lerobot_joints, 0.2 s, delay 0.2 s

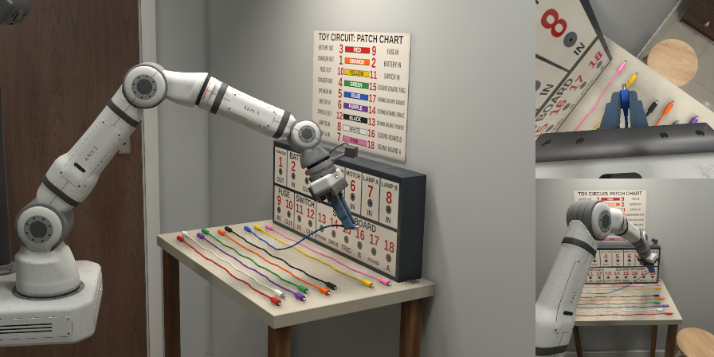R joints 7 32 82 -17 40 32, 751 -124 140, 43 -24 -87, -47 -88 0, 12. Torso joints 359. Base. Camera 327 -1771 592, 14 97 -20, 99 -14 1
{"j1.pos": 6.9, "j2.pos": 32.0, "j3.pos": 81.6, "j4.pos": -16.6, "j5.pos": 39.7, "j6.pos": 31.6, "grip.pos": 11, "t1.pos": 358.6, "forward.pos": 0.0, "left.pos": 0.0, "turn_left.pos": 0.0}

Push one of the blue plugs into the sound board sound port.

{"j1.pos": 9.3, "j2.pos": 31.1, "j3.pos": 83.3, "j4.pos": -1.1, "j5.pos": 35.9, "j6.pos": 2.4, "grip.pos": 0, "t1.pos": 358.6, "forward.pos": 0.0, "left.pos": 0.0, "turn_left.pos": 0.0}
